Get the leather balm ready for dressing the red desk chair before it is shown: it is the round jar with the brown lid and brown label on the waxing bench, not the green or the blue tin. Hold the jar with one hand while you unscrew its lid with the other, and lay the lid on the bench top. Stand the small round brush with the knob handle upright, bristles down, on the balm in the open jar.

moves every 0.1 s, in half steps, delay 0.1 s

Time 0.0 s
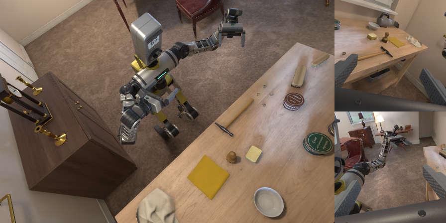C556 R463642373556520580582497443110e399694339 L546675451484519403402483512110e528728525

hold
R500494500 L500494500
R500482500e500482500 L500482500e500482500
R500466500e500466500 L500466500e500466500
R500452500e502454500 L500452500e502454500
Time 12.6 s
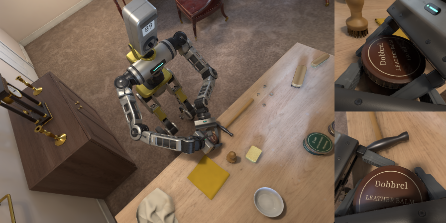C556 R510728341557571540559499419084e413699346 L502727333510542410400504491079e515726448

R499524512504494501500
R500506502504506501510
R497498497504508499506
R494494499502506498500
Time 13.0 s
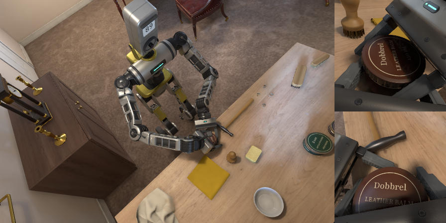C556 R509727340559572538554500416090e411699345 L500727332503542409400502498078e516725449

R495494497503506497500
R497496493501512496500
R504498484500540500500
R507500477500566500500
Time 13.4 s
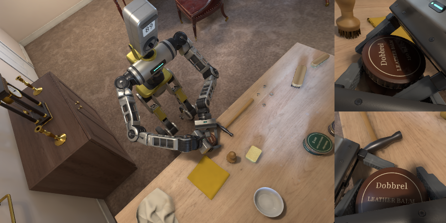C556 R509726338564571528540500408090e406700344 L500726332502542409400500498078e516725448

R508500481500558498500
R509504490500536498470
R511508496500518500500
R510514500
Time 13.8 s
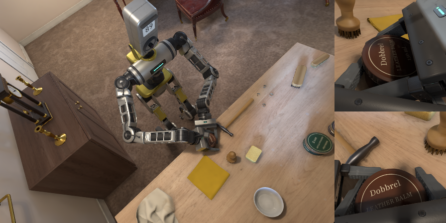C556 R511726335570571507511500401084e402700343 L500726332501542409400500499078e517725448

R512530501
R512544501
R508552500
R508556502501498504500
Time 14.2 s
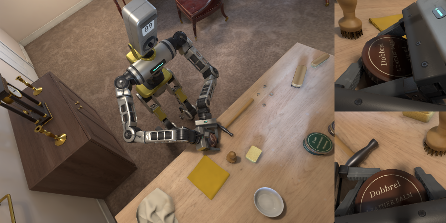C556 R512727335571570507510499401084e403701343 L501727332503542409400503498078e517725448

R506556508502482502500
R504554517502460500500
R498554528502432500500
R492554537502412500500
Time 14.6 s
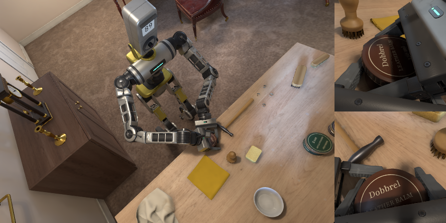C556 R511727338566571524534499406084e406700344 L501727332505542409400503496078e516725448

R490552535502422498500
R495552523502458498500
R501552515504484499500
hold
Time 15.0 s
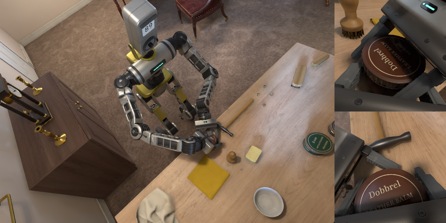C556 R509727341555572543562499421084e414698346 L501727332505542409400503496078e516725448

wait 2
R502530509504498499500
R501512504504504499510
R498502500504508499508
R492494500503506497500
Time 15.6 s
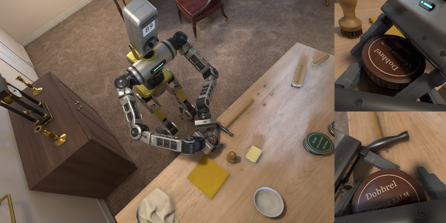C556 R509727340556572541559501419091e412698345 L500727332503542409400502498078e516725449

R495492495501512496500
R496492491501520496506
R487480485500526498500
R471464481500526498504
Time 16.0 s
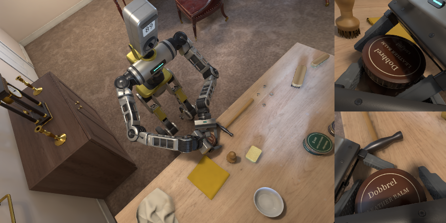C556 R507725338562571533547500412097e406698343 L500726332502542409400500498078e516725448

R460432477500522498500
R455408480502516500500 L502498500
R463400493511518507500 L503484503500502500500
R472412504519528515500 L504466509500506500500
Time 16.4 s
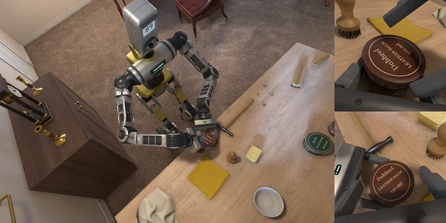C556 R499707334566571525532503405101e397691340 L500726332501543410400500499078e517724448

R487436513527540525500 L509444525498518500500
R497454522533548528500 L517440543500528500500
R504464526533552528500 L522452556500538500500
R503466523531554528500 L522472565500544500500
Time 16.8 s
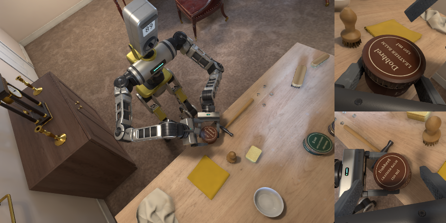C556 R497696338559578520497527404101e400682339 L503715340484543411402500518078e528717455

R503468523529556527500 L525490569500546500500
R502470525529558525500 L527500570500546500500
R502476525528560523500 L525508563498542502500
R501478523526560522500 L519512553498536502500
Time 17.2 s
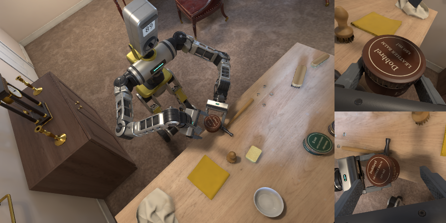C556 R498689343551585514452541423101e405675340 L508714355456543421413500548078e536712467

R501482525524560522500 L513510540500526500500
R501486525524562522500 L510508527500518500500
R502490525522562519500 L505504513500510500500
R501494523520562519497 L503502505
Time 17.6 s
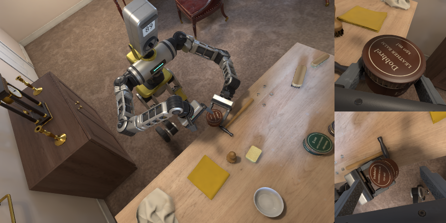C556 R498686348541591508418541461101e411669342 L511716361445543428421500561078e537713470

R501498525518564519497
R501502525516566518500
R501506525515566516500
R499510524513566515500
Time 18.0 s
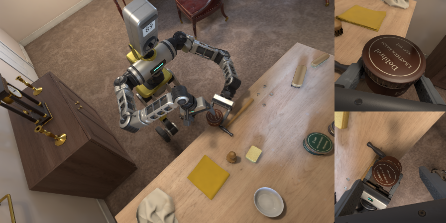C556 R498686353532595503405532503098e415665344 L511716361445543428421500561078e537713470

R501512525511566513500
R501514525509566512500
R501516525508566512500
R505520524505564513500
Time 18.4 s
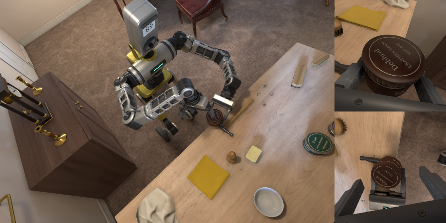C556 R498689359521598495420520556098e421662347 L511716361445543428421500561078e537713470

R534530520508548520500
R562536516511528525500e587488559
R565534511511512523500e585488567
R550522505507504516500
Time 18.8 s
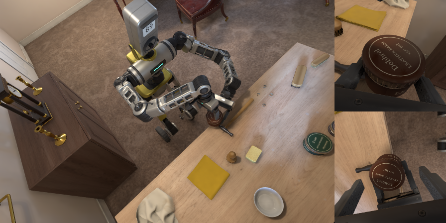C556 R508696363504600498434504575098e437660358 L511716361445543428421500561078e537713470

R526512502505500507500
L500498500
R500500500500500500500
hold
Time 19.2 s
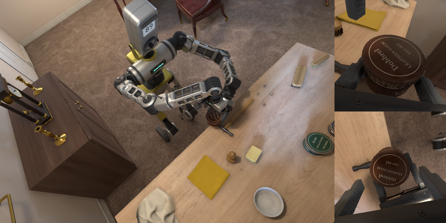C556 R512697363500600500434500576098e442660363 L511716361445543428421500561078e537713470

hold
R500518498500490500500
R500534498500482500500
R500540500500484500500
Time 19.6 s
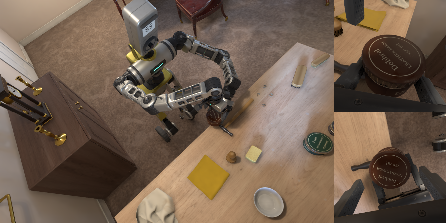C556 R512701363499600500430499571098e442662362 L511716361445543428421500561078e537713470

R500534500500488500500
R500528500
R502520500
R500512500500498498500
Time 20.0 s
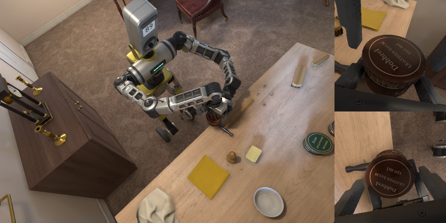C556 R512707363499600500426499567098e441666361 L511716361445543428421500561078e537713470

hold
R500500500500500500500
R500498500500500500463
hold
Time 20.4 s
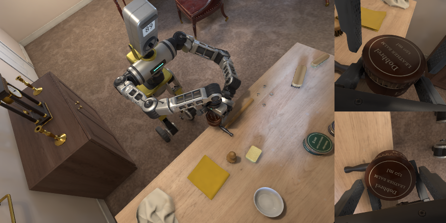C556 R512708363500600500425500567098e441666360 L511716361445543428421500561078e537713470

R500500500
hold
R500500500500498500500
R500500500500484500500
R500500500500464500500
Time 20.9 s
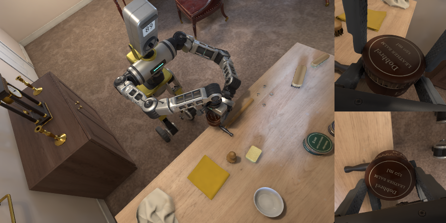C556 R512708363500600500422500563083e441666360 L511716361445543428420500560078e537713470

R500500500500444500500
R500500500498428500500
R500498500498414500500
R500498500500412502500 L500500500500502500500
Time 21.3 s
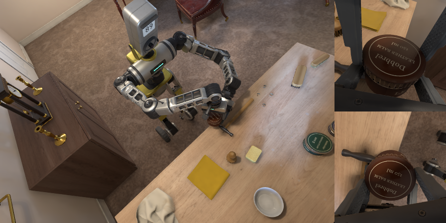C556 R512708363500600500403500525083e441666360 L511716361445542428420500560078e537713470

R500500500500442502500
hold
R498500500498496500500
hold
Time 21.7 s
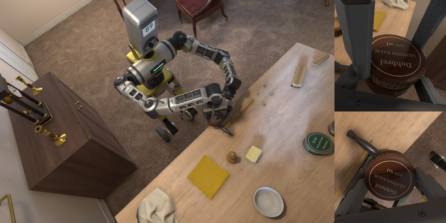C556 R512708363500600500400500491083e441666360 L511716361445542428421500561078e536713470

hold
R500500500500478500500
R500498500500450500500
R500498500498424502500
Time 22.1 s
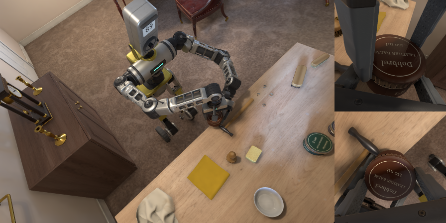C556 R512708363500600501404501474083e441666360 L511716361445542428421500561078e536713470

R500498500498406502500
R500498500498396500500 L500500502
R498498500500394500500
R498500500498396500500
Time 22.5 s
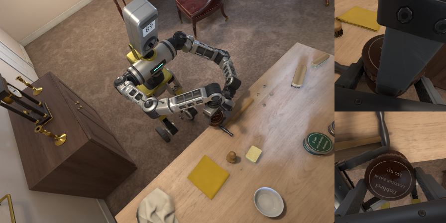C556 R512707363500600501447501415084e441666360 L511716361445542428421501561078e536713470

R500500500498396500500
R500498498498394500500
R500498498498394500500
R500498498498394500500
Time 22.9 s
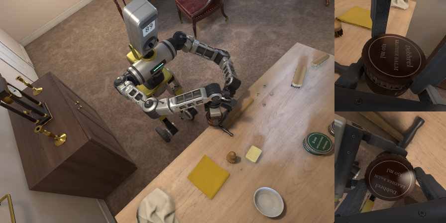C556 R512707363500600501522501402083e441666360 L511716361445542428421501561078e536713470

R500498498496396499500
R500498498497396497500
R500498498497394497500
R500498498497394497500
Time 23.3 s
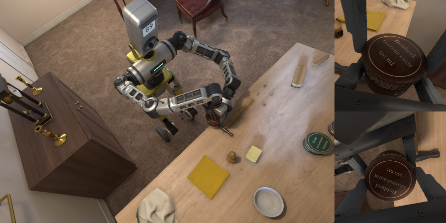C556 R512707363499600502584502446083e442666361 L510716361446542428421503561078e537713470

R500498498497394497500
R502498498497394495500
R502498498497394495500
R500498498498396498500
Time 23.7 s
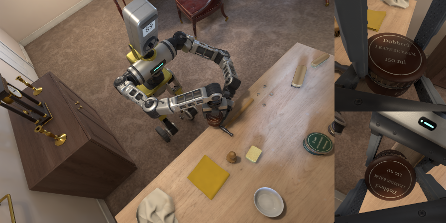C556 R512707363500600500598500522083e441666360 L511716361445543428421500561078e537713470

R500500500500400500500
R500500500500416500500
R500500500500438500500
R500496500500466500500
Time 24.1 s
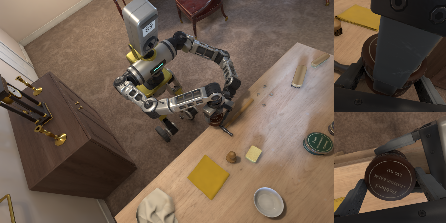C556 R512707363500600500567500575083e441666360 L511716361445542428421500561078e537713470

R500492500
R500492500500498500500
L500498500
hold
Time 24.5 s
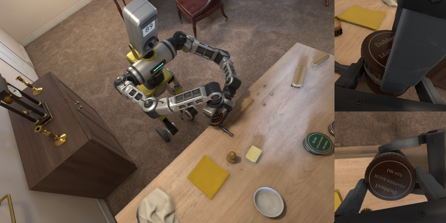C556 R512706363500600500563500578083e441666361 L511716361445542428421500561078e537713470

hold
R498478500500502500500
R492460492500506500500 L504498501500498500500
R473464465500524500500 L524494503500490500500
R451480436500542500500 L550492507500478500500
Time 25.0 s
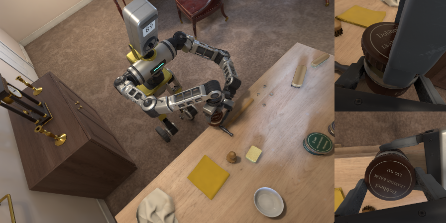C556 R511701361500600500566500575083e439663359 L511716361446543428420500560078e537712471

R435494415500554500500 L579488512500466500500
R428502410500560502500 L601484515500456500500
R427508407500562502500 L617482518498450500500
R429508408500562500500 L625484520498448500500
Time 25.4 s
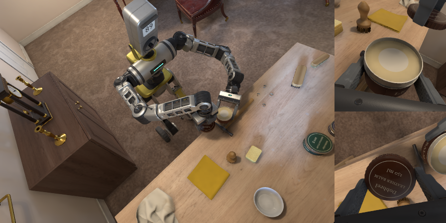C556 R497699343500600500591500542083e426663349 L530713364468543416407500536078e540709481

R429508408500562500500 L625486520500448500500
R429508408500562500500 L625486520500446500500
R427508407500562500500 L625490520500446500500
R427508407500562500500 L627494521500446500500
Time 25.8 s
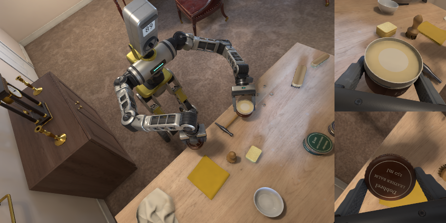C556 R481701323500600500600500497083e413665343 L557710368503542410400500497078e542706487

R429508408500562500500 L627500521500446500500
R429508408500562502500 L627506521500446500500
R429508408500562502500 L627512521500446500500
R430512410498560500500 L624520522500446500500
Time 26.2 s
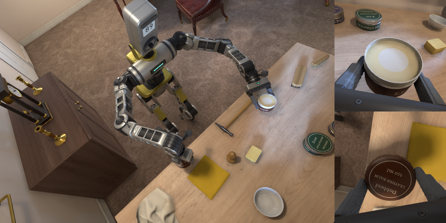C556 R468703305500600501590500457083e408666342 L581710372533543416407500463078e542705485

R443536425498550500500 L620534523500446500500
R457562445500536500500 L612544521500450498500
R478582470500518502500 L587552516500462498500
R492586490 L557550509500474500500
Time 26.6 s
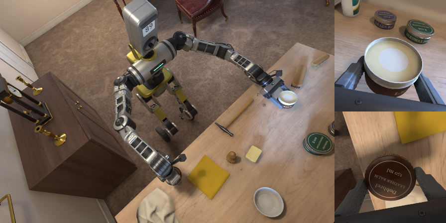C556 R455710289500600501568500427083e407668341 L607717377563542435428500431078e540708476

R500570500498500500500 L530540505500486500500
R500550500 L512528503500494500500
R500532502 L504516501
R500520500 L500506498502498500524
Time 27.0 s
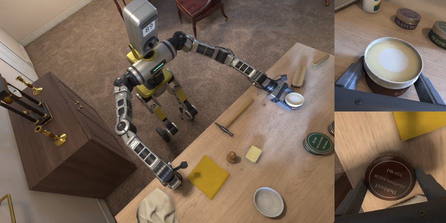C556 R454727288500600500566500425083e404676340 L616726379571542443438499422078e538711470

R500512500
R500506500500500500515
hold
hold
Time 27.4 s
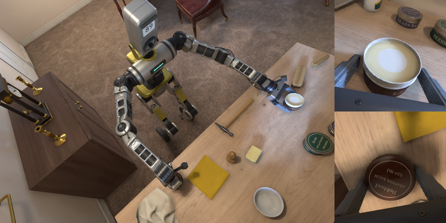C556 R454729288500600500566500425098e404677340 L616726379571543444438500421102e538710470

hold
hold
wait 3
R500480502 L498476502
R493458503498500500500 L493450503
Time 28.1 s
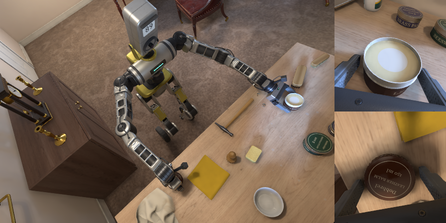C556 R454728288500600500566500425098e404677340 L615725379571543444438500421102e538710470

R475440509491500496500 L473424502500504500500
R456434514485500494500 L450420495504508501495
R438438521477500493500 L429434467507512504500
R429444525473500492500 L415460440509518506493
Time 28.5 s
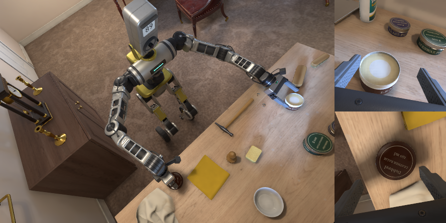C556 R445714291504599488566489426098e386672339 L606709376568545442434501425097e540706471

R426452526474500490500 L405474423511522507500
R431458525476500490500 L401474420511522507496
R446468521481500494500 L400476418509524506500
R462476514489500495500 L397482419509524506496
